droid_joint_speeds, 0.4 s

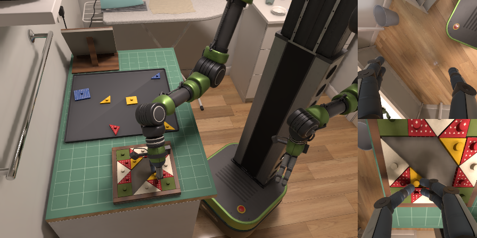R joints -12 18 83 32 -77 126, 594 -51 43, 0 0 -100, -41 -91 0, 10, tips 0 -14 145, 12 13 146, -12 13 147. L joints -10 -43 135 0 -109 28, 213 240 21, 36 24 -90, -89 -20 -41, 126, tips 0 75 145, 12 -74 147, -12 -74 147. Torso joints 658. Base. Camera 895 369 870, -47 -50 -73, -76 64 5

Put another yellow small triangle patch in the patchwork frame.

[-0.03, -0.03, 0.18, 0.00, -0.15, 0.05, 0.92, 0.000, 0.000, 0.000, 0.000, 0.000, 0.000, 0.000, 0.000, 0.000, 0.00, 0.00, 0.00, 0.00, 0.00, 0.00, 0.00, 0.000, 0.000, 0.000, 0.000, 0.000, 0.000, 0.000, 0.000, 0.000, 0.000, 0.000, 0.000, 0.000]
